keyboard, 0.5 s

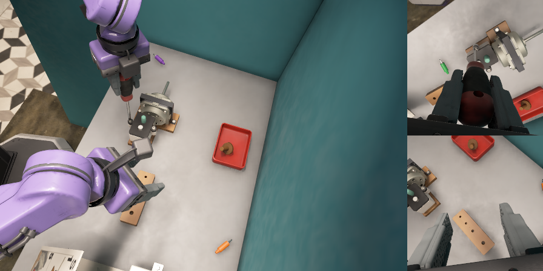R -35 561 198, 45 81 38, 65 0 -76, 60. L -92 555 396, -1 100 0, 85 1 53, 32. Camera 788, 12 88 45, 99 -13 0

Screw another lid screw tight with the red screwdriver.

L> d1 f6 s1 q9 x31
